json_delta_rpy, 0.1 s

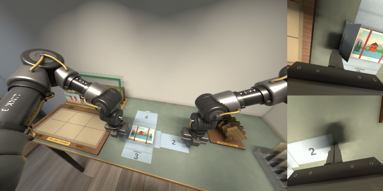R 412 -209 14, 0 -1 -100, -12 -99 1, 0. L 416 173 29, 12 0 -99, -12 -99 -1, 0. Base. Camera 135 11 550, 79 8 -61, 11 -99 0

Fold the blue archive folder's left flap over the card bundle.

{"left": {"position": {"x": -2.2, "y": -3.7, "z": 2.3}, "rotation": {"roll": -0.6, "pitch": -3.5, "yaw": 0.2}}}
